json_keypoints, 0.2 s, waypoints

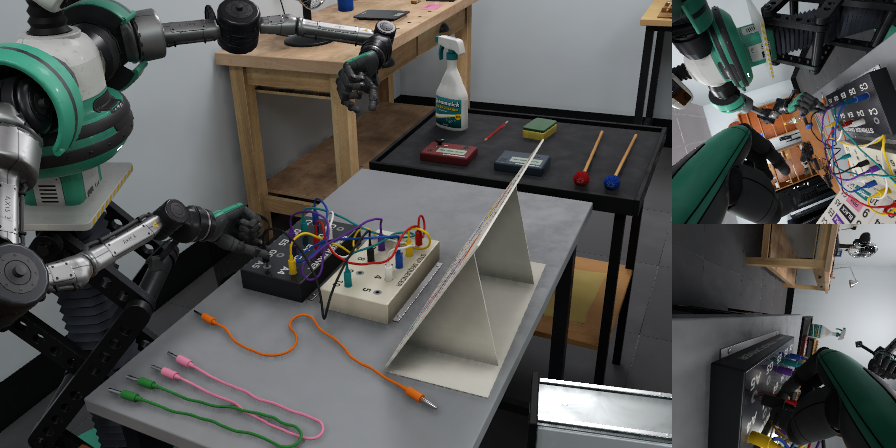R 358 -57 883, 80 3 -61, -5 100 -1, 0, tips 15 37 124, 16 58 126, 7 44 67, -10 40 59, -21 40 53. L 563 202 1074, 26 -86 -43, 95 30 -1, 8, tips 15 -30 124, 15 -63 125, 6 -43 74, -10 -40 66, -22 -39 59. Base. Camera 580 -1249 1550, -6 89 -46, 100 3 -7
{"right": {"points": [262.3, -61.0, 955.2, 358.2, -67.0, 882.6, 357.3, -47.0, 882.5], "thumb": [15.4, 37.0, 123.7], "index": [15.9, 58.3, 126.0], "middle": [6.6, 44.2, 66.6], "ring": [-9.7, 40.4, 58.9], "little": [-21.0, 39.9, 53.3]}, "left": {"points": [530.9, 305.8, 1126.1, 576.1, 206.5, 1074.2, 549.0, 198.0, 1074.5], "thumb": [15.3, -29.9, 124.1], "index": [15.2, -63.3, 125.4], "middle": [6.3, -43.3, 74.1], "ring": [-9.9, -40.4, 65.8], "little": [-21.5, -38.8, 59.4]}, "base": [0.0, 0.0, 0.000]}

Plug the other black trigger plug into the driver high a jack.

{"right": {"points": [262.0, -61.8, 951.9, 357.8, -67.9, 879.3, 356.9, -47.9, 879.1], "thumb": [20.1, 72.3, 104.7], "index": [23.8, 19.1, 102.9], "middle": [6.6, 44.1, 64.1], "ring": [-9.9, 41.0, 57.9], "little": [-20.8, 39.9, 51.7]}, "left": {"points": [530.9, 305.7, 1126.2, 576.1, 206.4, 1074.2, 548.9, 197.9, 1074.6], "thumb": [15.1, -29.4, 124.5], "index": [15.2, -63.1, 125.9], "middle": [6.2, -43.4, 74.0], "ring": [-9.9, -40.3, 65.2], "little": [-21.0, -39.5, 58.8]}, "base": [0.1, 0.0, 0.000]}
